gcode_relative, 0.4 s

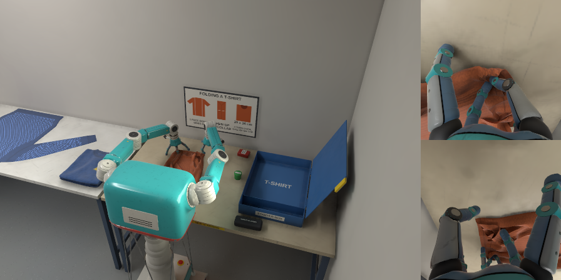R 644 -107 69, 9 8 -99, -73 69 -1, 52, tips 0 -33 123, 96 0 108, 0 33 123, -94 0 110. L 634 117 17, 6 -11 -99, 88 48 0, 0, tips 0 6 125, 80 0 119, 0 -6 123, -77 0 121. Base. Camera -1098 -682 1456, 78 25 -58, 30 -95 -1

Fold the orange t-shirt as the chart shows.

T1 G91 G1 X-4.4 Y15.1 Z6.1 A-0.1 B0.5 C-11.0 S52.6
